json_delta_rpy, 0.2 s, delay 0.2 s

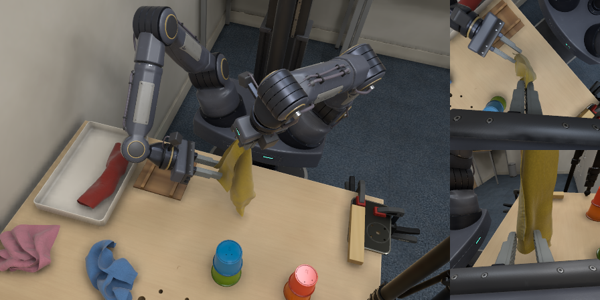R 431 -47 144, -29 89 -34, 95 31 0, 26. L 463 32 319, -25 -24 -94, -71 71 0, 2. Base. Camera 1049 124 988, -63 -16 -76, -31 95 6

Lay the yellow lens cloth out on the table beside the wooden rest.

{"right": {"position": {"x": 0.5, "y": -2.2, "z": 0.3}}, "left": {"grip": 0.03}}
